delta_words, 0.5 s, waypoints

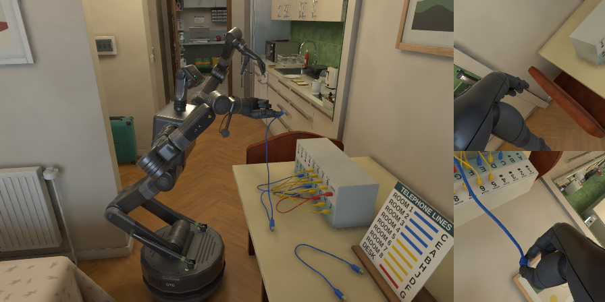R 177 323 1057, 97 0 -22, 20 41 89, 0, tips 15 36 124, 16 56 125, 7 45 62, -10 43 56, -22 42 51. L 138 291 1748, 0 100 0, -99 0 15, 96, tips 15 12 123, 21 -106 124, 4 -106 125, -13 -107 122, -28 -104 102. Base. Camera 1557, -1 40 92, 100 2 0

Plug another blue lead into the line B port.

R right 27 down 134 away 116 tipnear 23 cw 10 tipleft 16 open 1t505528487i505473486m500500500r500499500l501499501 L away 1 B500500500
